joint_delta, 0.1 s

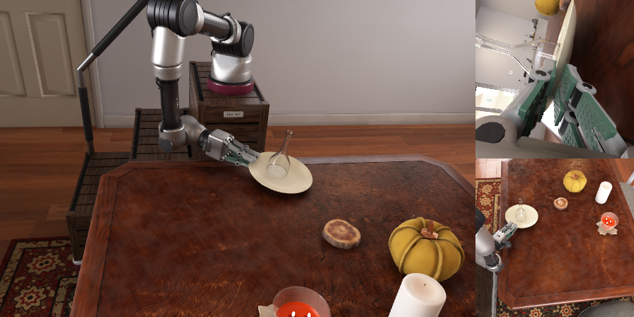R joints 124 65 120 92 82 86, 269 -498 45, 81 -58 -13, -10 8 -99, 10. Camera 15 -1547 695, 17 84 -52, 99 -16 7

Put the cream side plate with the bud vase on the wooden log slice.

R501505497499510499490
